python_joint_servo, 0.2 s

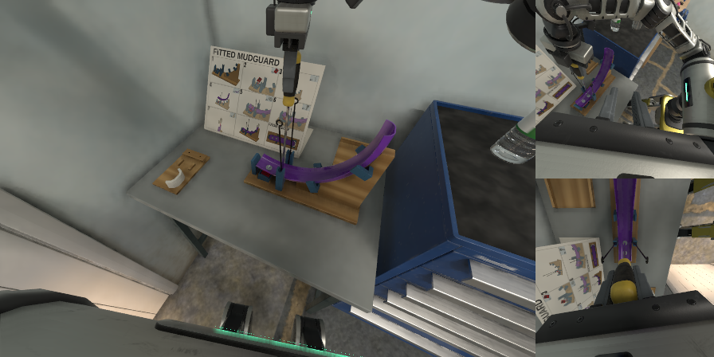R joints 112 -3 -99 51 -67 96 -34, 512 31 1087, 0 0 -100, -100 5 0, 29. L joints -14 122 45 107 -13 68 -46, 343 144 1260, 5 -78 -63, -99 -11 6, 25. Torso joints 397. Base. Head 9 51. Camera 115 12 1264, 62 10 -78, 16 -99 0
right.servo_j([1.948, -0.053, -1.726, 0.888, -1.173, 1.676, -0.592])
right.gripper.move(0.029)
left.servo_j([-0.248, 2.131, 0.778, 1.871, -0.225, 1.195, -0.811])
left.gripper.move(0.025)
torso.move(0.397)
base.move(0.000, 0.000, 0.000)
head.move(0.159, 0.892)

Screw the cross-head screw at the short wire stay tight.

right.servo_j([1.927, -0.048, -1.681, 0.891, -1.217, 1.695, -1.073])
right.gripper.move(0.019)
